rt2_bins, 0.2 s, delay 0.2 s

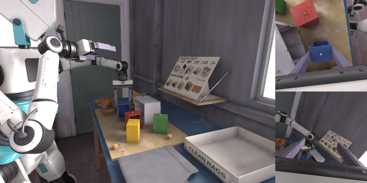R 400 79 460, 45 89 -7, 86 -42 28, 128. L 457 326 127, 0 0 -100, -96 -29 0, 80. Base. Camera 616 -698 448, -6 97 -22, 100 6 0

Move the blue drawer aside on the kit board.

0 128 128 128 128 128 128 0 130 137 166 128 128 130 114 128 128 128
